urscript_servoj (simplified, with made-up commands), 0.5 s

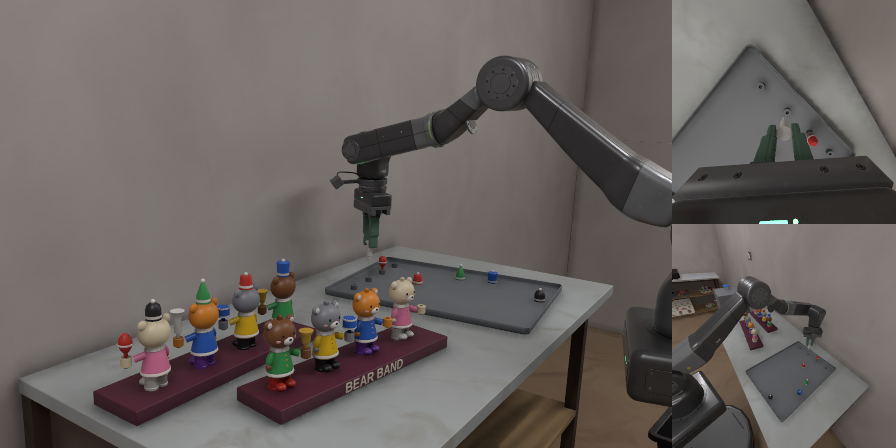R joints 12 64 42 0 74 -55, 731 -210 105, 0 0 -100, 68 -73 0, 20. Torso joints 441. Base. Camera 254 1192 458, 37 -91 -21, -93 -38 2
servoj([0.2087, 1.1164, 0.7261, -0.0045, 1.2974, -0.9570])
rq_move(208)
set_torso([0.441])
set_base([0.000, 0.000, 0.0000])

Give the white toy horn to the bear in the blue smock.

servoj([0.0941, 0.9138, 0.9282, -0.0042, 1.3020, -0.8421])
rq_move(216)
set_base([0.000, 0.000, -0.0002])
